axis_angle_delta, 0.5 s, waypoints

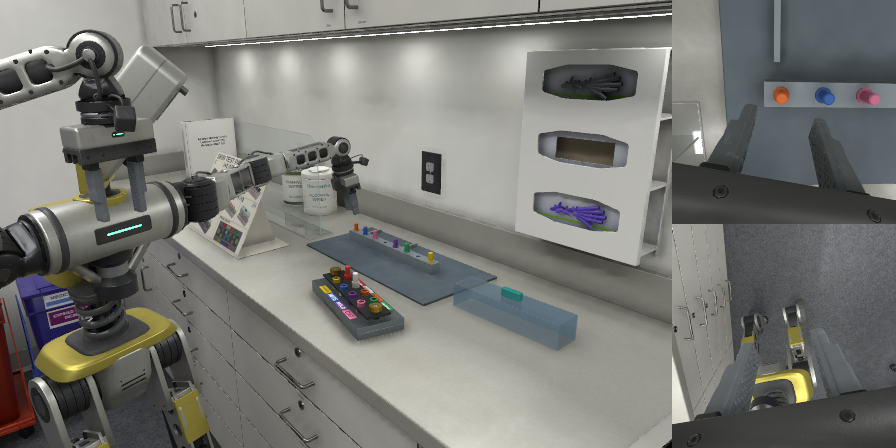R 369 -135 406, 0 0 -100, 0 -100 0, 47. L 47 811 118, 10 17 -98, 88 -48 1, 46. Base. Camera 1080 -510 610, -61 73 -31, 77 63 -4

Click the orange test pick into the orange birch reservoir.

right position: 0.1 -0.1 0.0; rotation: 0.76 -0.59 -0.29 0.1
left position: -0.2 0.3 -2.0; rotation: 0.88 0.45 0.15 0.4
base: 0.0 0.0 0.0
